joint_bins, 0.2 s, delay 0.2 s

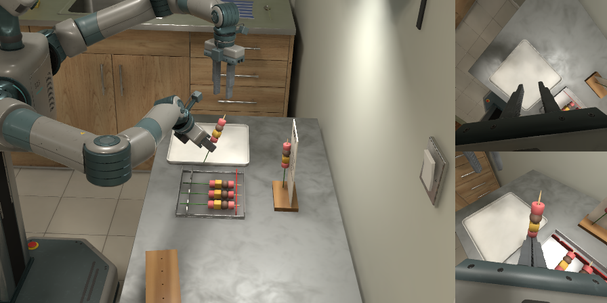R joints 95 39 -97 118 -114 49 51, 638 -31 95, 43 52 -74, 64 -75 -15, 2. L joints 110 26 -97 81 108 -94 108, 669 139 203, 0 -1 -100, 80 -60 0, 40. Torso joints 579. Base. Camera 695 -1573 1005, 0 86 -51, 100 2 3

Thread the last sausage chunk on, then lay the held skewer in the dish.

131 117 126 104 162 155 125 0 128 128 128 128 128 128 128 79 128 128 128 128
